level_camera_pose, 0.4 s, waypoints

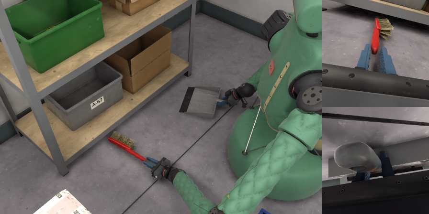R 344 1516 1469, -66 72 21, -30 0 -95, 22. L -100 1507 1031, -79 15 59, 60 3 80, 22. Camera 1548, -1 73 69, 100 2 0
R586879617434572521470500405022 L475877508421515559560503580022

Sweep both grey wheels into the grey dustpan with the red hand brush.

R586879617435573520470499405000 L456878522421515559560500580000
